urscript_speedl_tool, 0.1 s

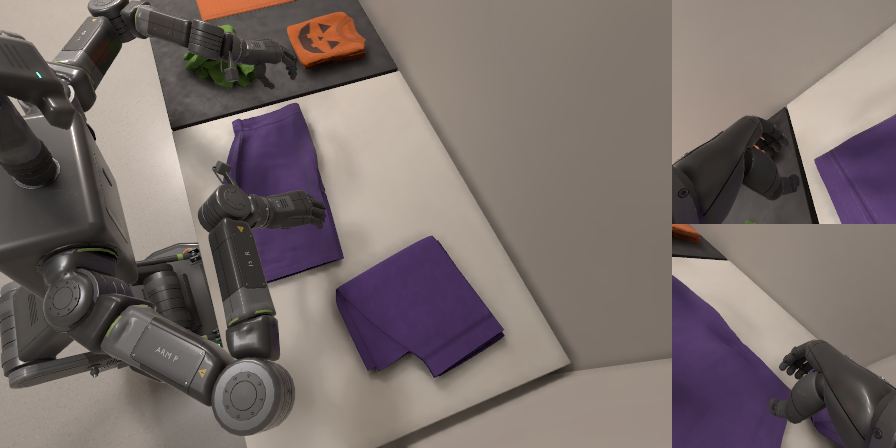R -68 777 374, 14 99 6, 89 -16 42, 45, tips 15 17 125, 21 77 126, 4 77 125, -13 77 122, -27 79 110. L -133 777 785, 25 96 11, -89 27 -37, 45, tips 15 -17 124, 21 -77 125, 4 -77 125, -13 -77 122, -28 -79 109. Base. Camera 1682, 1 91 42, 100 -2 0

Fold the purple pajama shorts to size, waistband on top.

speedl(in_tool([0.086, 0.045, 0.007, 0.03, 0.02, -0.31]), a=5) # right
rq_move(133) # right
set_thumb([0.000, 0.000, 0.000]) # right
set_index([0.000, 0.000, 0.000]) # right
set_middle([0.000, 0.000, 0.000]) # right
set_ring([0.000, 0.000, 0.000]) # right
set_little([0.000, 0.000, 0.000]) # right
speedl(in_tool([0.018, 0.066, -0.018, -0.08, -0.04, 0.15]), a=5) # left
rq_move(133) # left
set_thumb([0.000, 0.000, 0.000]) # left
set_index([0.000, 0.000, 0.000]) # left
set_middle([0.000, 0.000, 0.000]) # left
set_ring([0.000, 0.000, 0.000]) # left
set_little([0.000, 0.000, 0.000]) # left
set_base([0.000, 0.000, 0.00])
